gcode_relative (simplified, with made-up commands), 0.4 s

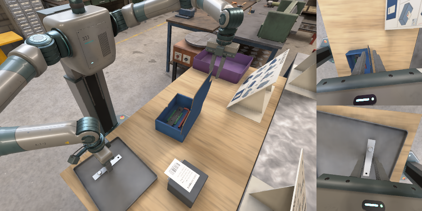R 501 -384 17, 0 0 -100, -99 15 0, 34. L 722 200 244, -2 0 -100, 100 3 -2, 26. Base. Camera 866 -519 694, -40 59 -70, 83 55 -1

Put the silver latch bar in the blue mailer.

T1 G91 G1 X0.5 Y0.1 Z-0.1 A0.0 B0.1 C-0.5 S0.0
